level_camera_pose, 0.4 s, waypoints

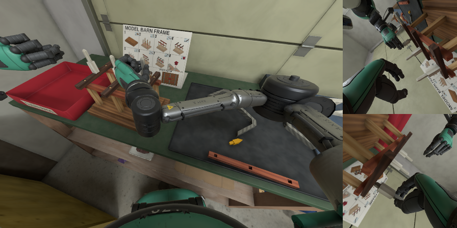R -89 192 343, 28 2 96, -96 2 28, 5, tips 14 37 124, 21 57 127, 5 58 125, -10 40 66, -21 39 60. L -359 151 369, 43 1 91, -91 -1 43, 27, tips 15 -26 125, 24 -68 126, 6 -68 125, -10 -40 67, -22 -39 59. Base. Camera 448, 1 78 62, 100 -1 0
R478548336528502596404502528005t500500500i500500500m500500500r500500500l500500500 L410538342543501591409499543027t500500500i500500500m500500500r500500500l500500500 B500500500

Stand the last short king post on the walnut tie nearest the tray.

R478550336527502596404502527000t500513496i500494498m500495498 L410538342542501591409499543027m499500500
